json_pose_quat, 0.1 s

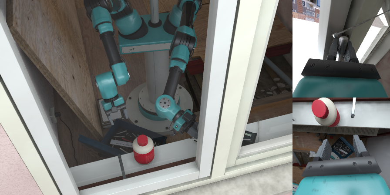R 810 -242 223, 41 19 -89, 37 -93 -3, 62. L 962 103 264, 66 70 -27, -74 66 -11, 22. Camera 1845 -115 1549, -65 1 -76, 7 100 -6
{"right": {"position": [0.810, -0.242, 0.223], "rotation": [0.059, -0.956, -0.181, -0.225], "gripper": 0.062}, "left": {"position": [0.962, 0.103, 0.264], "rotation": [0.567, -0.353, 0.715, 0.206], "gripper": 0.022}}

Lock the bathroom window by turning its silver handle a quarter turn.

{"right": {"position": [0.810, -0.241, 0.223]}, "left": {"position": [0.958, 0.117, 0.264], "rotation": [0.578, -0.293, 0.704, 0.292], "gripper": 0.000}}
